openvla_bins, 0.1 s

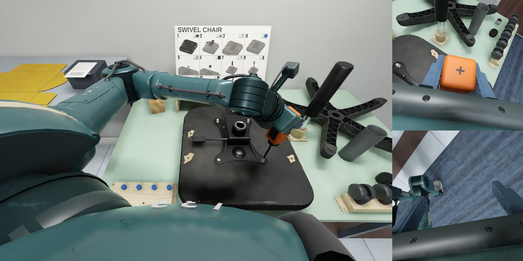R 484 298 184, -1 68 74, 85 39 -35, 110. L 252 -33 438, 75 14 65, 40 69 -61, 42. Base. Head 32 48. Camera 587, 0 -67 -74

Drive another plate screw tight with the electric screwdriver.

128 128 128 128 128 128 255 128 130 129 128 128 128 74 128 128 128 128 128
